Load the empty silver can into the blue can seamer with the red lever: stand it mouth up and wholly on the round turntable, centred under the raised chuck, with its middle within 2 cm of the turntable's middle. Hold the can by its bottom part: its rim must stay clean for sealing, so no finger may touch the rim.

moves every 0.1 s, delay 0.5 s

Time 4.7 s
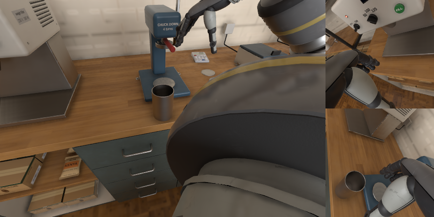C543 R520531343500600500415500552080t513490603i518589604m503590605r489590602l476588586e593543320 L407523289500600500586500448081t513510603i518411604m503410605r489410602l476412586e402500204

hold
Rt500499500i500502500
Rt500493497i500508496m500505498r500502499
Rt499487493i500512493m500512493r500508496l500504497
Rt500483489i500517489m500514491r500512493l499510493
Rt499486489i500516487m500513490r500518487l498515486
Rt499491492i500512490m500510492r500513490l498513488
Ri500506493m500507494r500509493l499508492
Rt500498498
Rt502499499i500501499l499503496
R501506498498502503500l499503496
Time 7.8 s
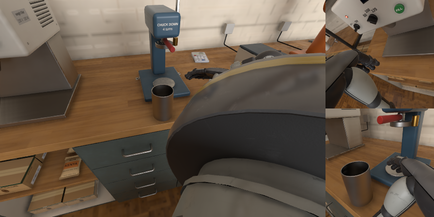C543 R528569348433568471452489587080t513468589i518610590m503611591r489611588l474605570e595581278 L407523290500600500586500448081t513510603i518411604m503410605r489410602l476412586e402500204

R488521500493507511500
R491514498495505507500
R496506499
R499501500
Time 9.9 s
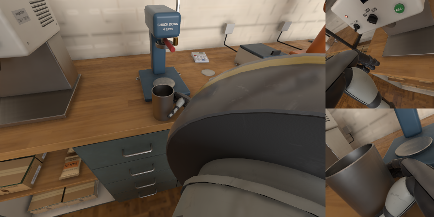C543 R500589351409534477475500597080t513477596i518597599m503598600r489598597l476596580e576600271 L407523289500600500586500448081t513510603i518411604m503410605r489410602l476412586e402500204

Rt498502502i501496502m500495502r500494502
Rt498506503i501494502m499494501r499494502
Rt496506502i501494502m499494501r499494502
Rt498508503i500494502m500494501r499494502
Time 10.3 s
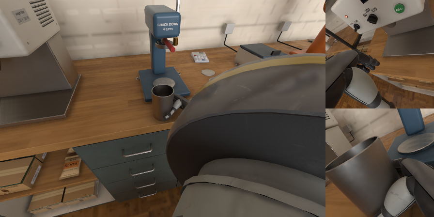C543 R497591350409534477475500597080t513483599i518597600m503597601r489598597l476596580e575601270 L407523289500600500586500448081t513510603i518411604m503410605r489410602l476412586e402500204

Rt499506502i500494502m500494501r500494502
Ri500494502m500494501r500494501
Rt500504501i500494502m500495501r500494501
Rt501503500i499494501m500495501r500494501
Rt503504501i499494501m500495501r500494501
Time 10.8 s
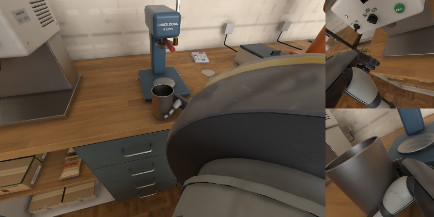C543 R497591350409534477475500597080t510487602i519591602m503591602r488592600l476596580e575601270 L407523289500600500586500448081t513510603i518411604m503410605r489410602l476412586e402500204

Rt504506501m500495501r501494501
Rt502505501m500495501r501494501
Rt500505501m500495501r501494500
Rt498505501m501495500r500494500
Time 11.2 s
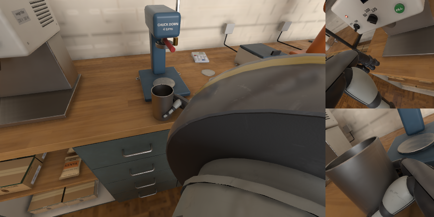C543 R497591350409534477475500597079t509492603i519585604m503583604r488584601l476596580e575601270 L407523289500600500586500448081t513510603i518411604m503410605r489410602l476412586e402500204

R500496500499500501500
R500489500
R501480503500500500500
R502474507
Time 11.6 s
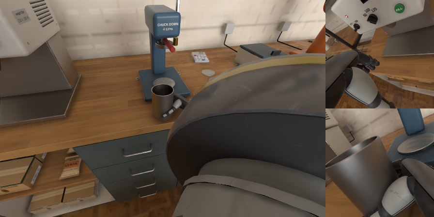C543 R497591350409534477475500597074t512494603i518582604m503579605r489579603l476595580e575601270 L407523289500600500586500448081t513510603i518411604m503410605r489410602l476412586e402500204

R503475515
R504480525
R505488530
R506495529
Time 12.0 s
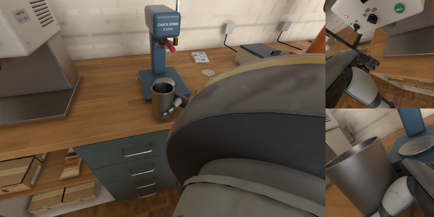C543 R497587350409533477475500597074t511493603i518581604m503578605r489578602l476595580e576601271 L407523289500600500586500448081t513510603i518411604m503410605r489410602l476412586e402500204

R506500525
R505501521
R503501515
hold
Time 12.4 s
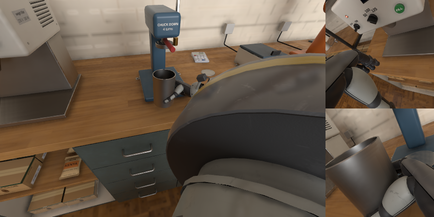C543 R498578358409534477475500597074t511493603i518581604m503578605r489578602l476596580e578598281 L407523290500600500586500448081t513510603i518411604m503410605r489410602l476412586e402500204

hold
hold
hold
R499500513501499500500
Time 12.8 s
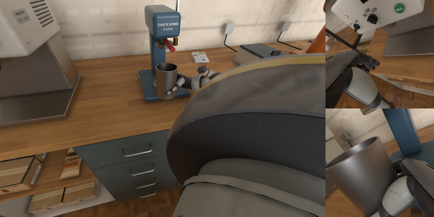C543 R500578368409534477475500597074t511493603i518581604m503578605r489578602l476596580e577596291 L407523289500600500586500448081t513510603i518411604m503410605r489410602l476412586e402500204

R498500525
R497500533502500499500
R497500535
R497500534502500500500
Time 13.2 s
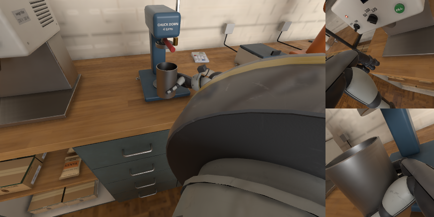C543 R501578369409534477475500597074t511493603i518581604m503578605r489578602l476596580e577596292 L407523289500600500586500448081t513510603i518411604m503410605r489410602l476412586e402500204

R498501531502500500500
R498501526
R498502522
R499505516
